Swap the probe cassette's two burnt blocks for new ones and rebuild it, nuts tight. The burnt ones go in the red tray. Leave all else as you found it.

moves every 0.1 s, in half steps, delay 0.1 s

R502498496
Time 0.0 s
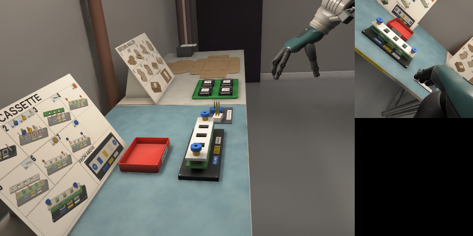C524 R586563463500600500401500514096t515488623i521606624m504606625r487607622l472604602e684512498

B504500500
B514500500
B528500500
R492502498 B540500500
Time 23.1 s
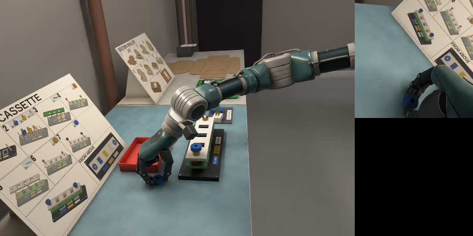C524 R477610407500600500401500486022t514527624i524564625m506563625r490543556l478542551e571558457

Rt500499500i500502500m500502500
Rt500498500i500502500m500502500
Rt500496500i500505500m500505500
Rt501493500i500508500m500509500r500499502l500500503
R502490496t501495500r500498506l501498505
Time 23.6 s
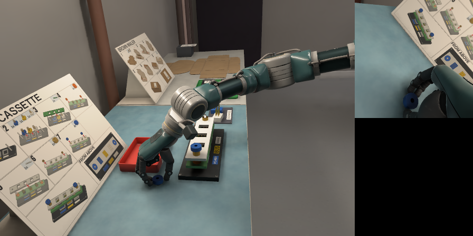C524 R477610407500600500401500486031t514522624i524569625m506568625r490543556l478542551e571558457

R502478496r500499504l501497504
R501460498r500498506l501498504
R503448499i500502500m500502500r500499505l500499504
R503432499t500498500i500503500m500503500l500500503e494464504
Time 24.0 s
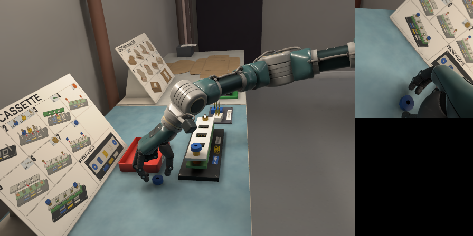C524 R477604407499600500401499486041t515519624i524574625m506574625r490541563l479539557e570557457

R504418497r500500502e492456503
R519412503500510500500
R545418509501522498500
R571444519501538498500
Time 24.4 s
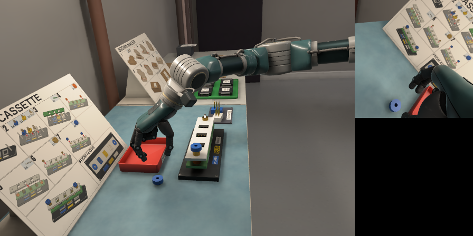C524 R479588407500600500400500491045t515517624i524577625m506577625r490540566l478539559e570549459

R590474525500550500500
R597498525500554500500
R588506521501548498500e522500533
R563514513501536498500
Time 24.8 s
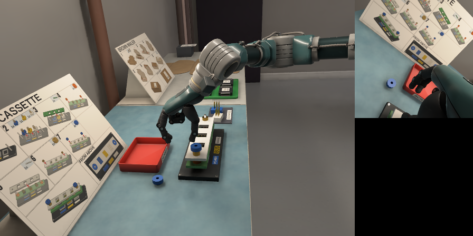C524 R497583412499600499403499524045t515517624i524577625m506577625r490540566l478539559e575547469

R537520507501522498500
R519518503
hold
hold
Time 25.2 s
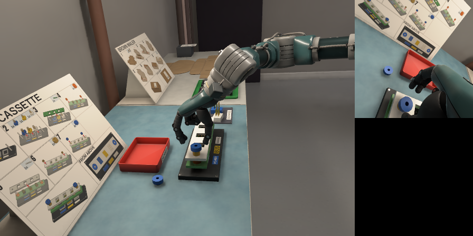C524 R504586414500600500407500537045t515517624i524577625m506577625r490540566l478539559e577548472

hold
R504504496
R506512496
R506524496
R506528496
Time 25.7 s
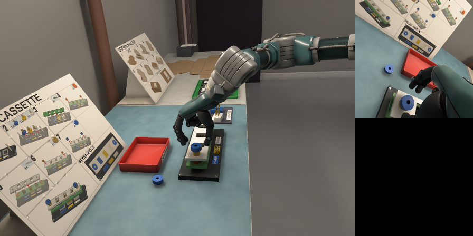C524 R504588414500600500407500537045t515517624i524577625m506577625r490540566l478539559e577548472

R517522493
R526508484
R519500469
R509498455
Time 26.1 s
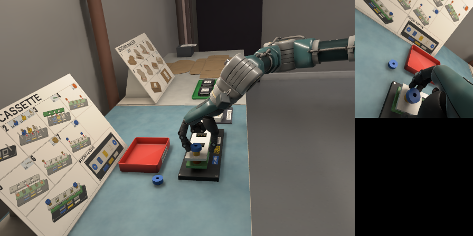C524 R508591412500600500407500537047t515517624i524578625m506579626r490540566l478539559e578551472

R519500453i499499500
R540500464m502492499e494498490
R561500503m501488498
R566500543m499486498
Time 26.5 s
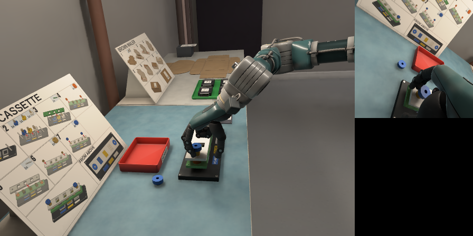C524 R512591404500600500407500536049t515517624i523577625m508584626r490540566l478539559e576551468

R534500570m498491499
R495500569m499499500
R465500534501502498500m499504501
R456500498
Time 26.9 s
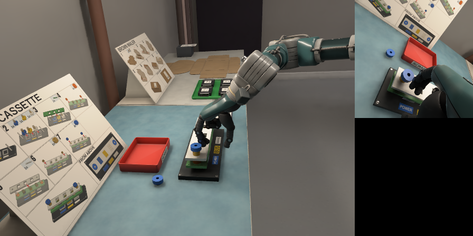C524 R517591418500600500407500537043t515517624i523577625m507573624r490540566l478539559e584551479

R460498469m500503501
R468496457m500502500e469494463
R479496443i502500500e468494460
R495498442i502496500e475498465
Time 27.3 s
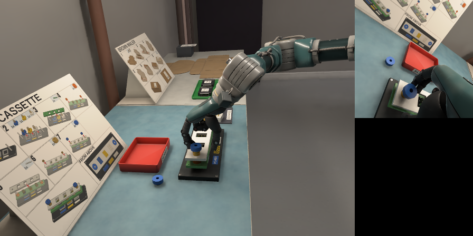C524 R508591413500600500408500538048t515517624i523581626m506577625r490540566l478539559e579551473

R519498452i502497500
R540498468i501499500m501493499
R560498505m500490499
R566498543i499500500m499489499
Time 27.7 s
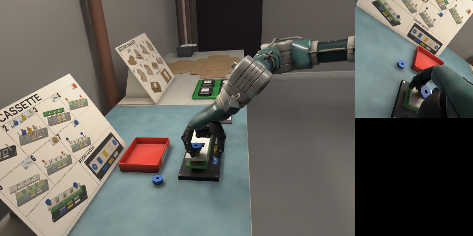C524 R511591404500600500407500537049t515517624i525577625m508583626r490540566l478539559e575550468

R536500571m498492499
R497502570m499498500
R467502535m500502500e511494514
R459500498m500504501e487492487
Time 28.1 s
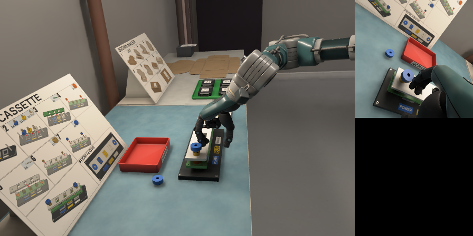C524 R516591418500600500407500538043t515517624i524577625m506573625r490540566l478539559e584551478

R461498470
R468496457m500502500
R479496443
R495498442i502496500
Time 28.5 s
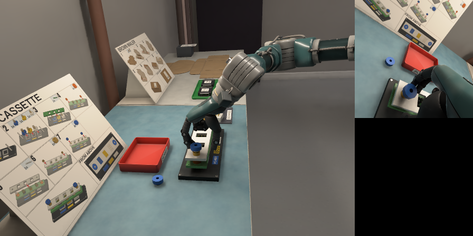C524 R508591413501600500408500538048t515517624i523581626m506577625r490540566l478539559e579550473

R519498452i501497500
R542498469i500499500m500493500
R562498506m500491499
R566500542m499489499e540498555
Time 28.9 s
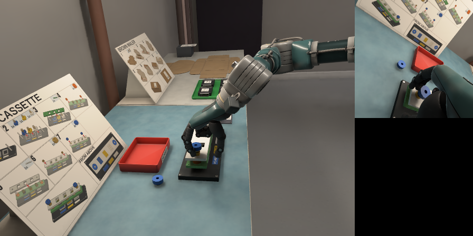C524 R511591404500600500407500537048t515517624i524577626m508583626r490540566l478539559e575551468

R536502571m498493499
R497502570m498498500
R467502535m499502500
R457498497m500504500
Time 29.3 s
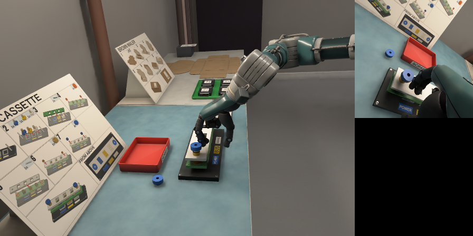C524 R516591418500600500407500538043t515517624i524577626m506573625r490540566l478539559e584550478

R461496470
R470496461i501502500
R483498463
hold
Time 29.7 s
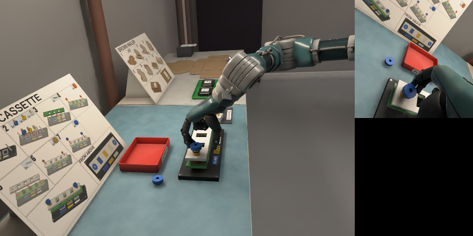C524 R508591414501600500408501538048t515517624i523581626m506577625r490540566l478539559e579550474

R505498494i501496499
Ri501496500
R505498494
R503500475m500497500
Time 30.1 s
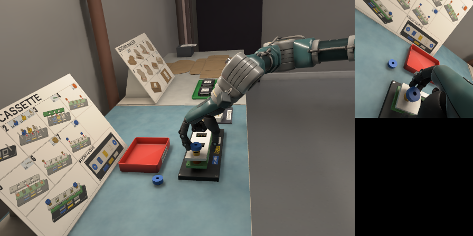C524 R508591413500600500407500538048t515517624i525579625m506579625r490540566l478539559e578550472

R503500457i499496500
R519500452i499496499m501495499e486500480
R540500464i499500500m501491499e498498499
R563500504i500502500m500489498
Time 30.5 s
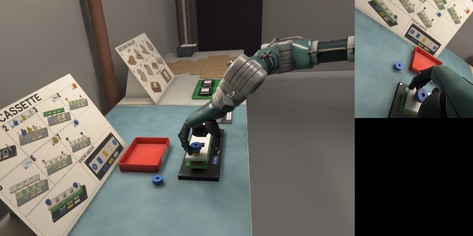C524 R509591406500600500407500537048t515517624i524575625m507585626r490540566l478539559e575550468

R567498544500500500500m499488498
R536500571
R497502570m498499500
R467502535m499504501
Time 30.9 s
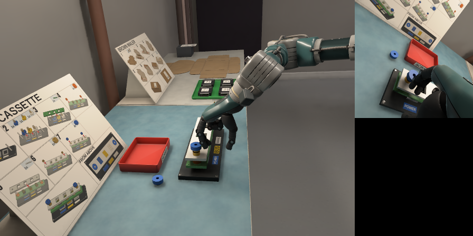C524 R518591415499600500407499537043t515517624i524577625m507572624r490540566l478539559e582551477

R459498498m500505501
R461498470
R468496457e469496463
R479496443i502500500m500501500e468494460
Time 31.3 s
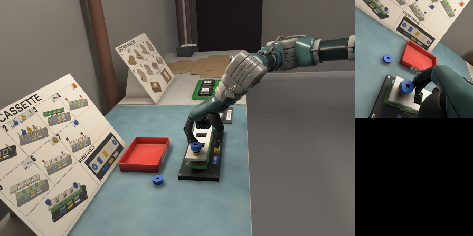C524 R510591416500600500408500538046t515517624i522580625m506577625r490540566l478539559e581551476

R496498440
R519498452i500497500
R542498469i500499500m500493499
R562498506m500491499
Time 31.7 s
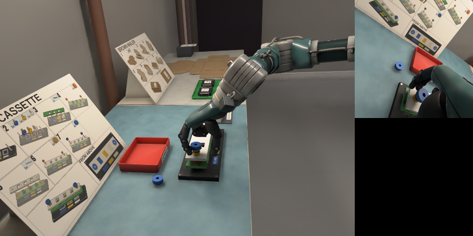C524 R509590406500600500407500537049t515517624i524577625m507584626r490540566l478539559e575550468

R566500543m499489499
R536502571m498493499
R497502570m498499500e537492547
R469500536m499503500
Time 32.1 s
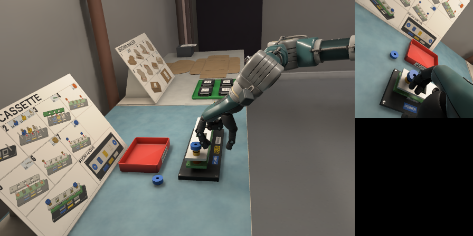C524 R518590415499600500407500537043t515517624i524576625m507573625r490540566l478539559e582551476

R459498498
R461500470m501503500
R468498457
R479498443
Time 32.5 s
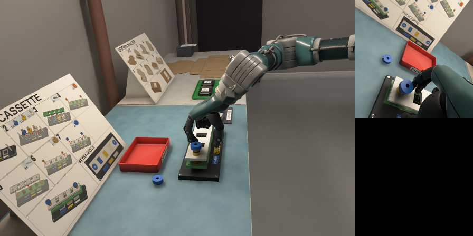C524 R510591416500600500408500538046t515517624i522580625m506577625r490540566l478539559e581550476

R494498439
R519498452m500498500
R542498469m500494500
R562498506m500492499e521500530
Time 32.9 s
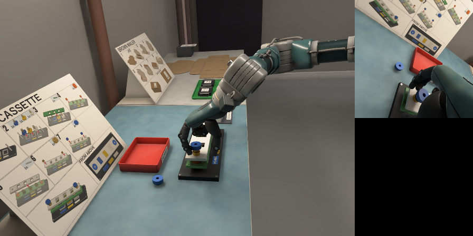C524 R509590406500600500407500537049t515517624i524577625m507584626r490540566l478539559e575550468

R566500542m499490499e540500555
R538502572m497492499e546496561
R498504572
R466500537m499502500
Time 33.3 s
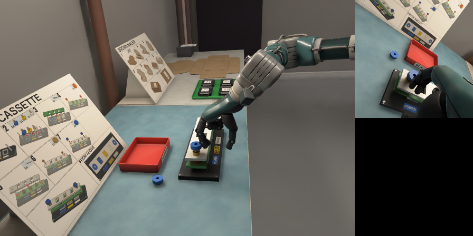C524 R518590415499600500407499537044t515517624i524577625m506574625r490540566l478539559e582550477

R457500497m500504500
R461498470
R468498462
R471498472
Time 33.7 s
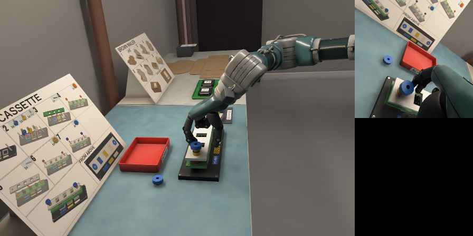C524 R509590416500600500407500538048t515517624i523582626m506577625r490540566l478539559e581550476

R474498494i500494500
R484496505i500498500
R494496504t500502501i500497500m500498501
Rt500504501i500494500m500496501
